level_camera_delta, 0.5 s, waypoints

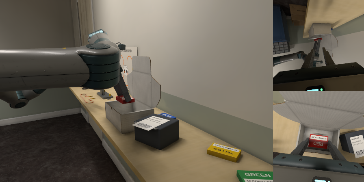R -64 214 876, 33 93 15, 42 0 -91, 82. L -240 160 1055, 71 20 -67, 69 2 73, 36. Base. Camera 336, -1 21 98, 100 4 0

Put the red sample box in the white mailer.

R500500500500500500494 L515518489567534484500 B500500500
